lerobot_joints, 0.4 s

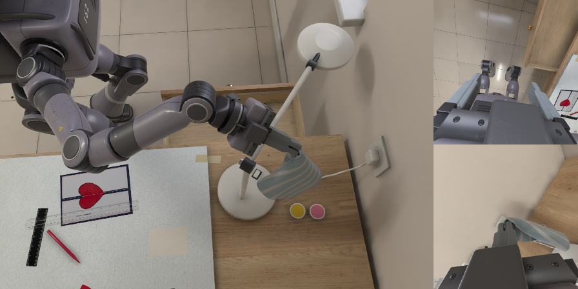R joints 113 59 -81 68 -121 62 -112, 633 -536 497, 86 -31 -41, -51 -65 -56, 2. L joints 141 -3 -109 57 144 -103 57, 403 -7 464, 0 0 -100, 0 -100 0, 94. Torso joints 204. Camera 473 -807 1186, 2 38 -92, 100 -6 -1
{"right_j1.pos": 112.6, "right_j2.pos": 58.7, "right_j3.pos": -81.2, "right_j4.pos": 67.6, "right_j5.pos": -120.7, "right_j6.pos": 61.8, "right_j7.pos": -112.5, "right_grip.pos": 3, "left_j1.pos": 141.2, "left_j2.pos": -2.6, "left_j3.pos": -109.5, "left_j4.pos": 57.2, "left_j5.pos": 143.6, "left_j6.pos": -102.6, "left_j7.pos": 56.7, "left_grip.pos": 100, "t1.pos": 203.6}

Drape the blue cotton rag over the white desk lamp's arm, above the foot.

{"right_j1.pos": 113.3, "right_j2.pos": 60.2, "right_j3.pos": -81.0, "right_j4.pos": 71.2, "right_j5.pos": -120.1, "right_j6.pos": 64.4, "right_j7.pos": -111.6, "right_grip.pos": 0, "left_j1.pos": 141.2, "left_j2.pos": -2.5, "left_j3.pos": -109.4, "left_j4.pos": 57.3, "left_j5.pos": 143.6, "left_j6.pos": -102.6, "left_j7.pos": 56.8, "left_grip.pos": 100, "t1.pos": 203.6}
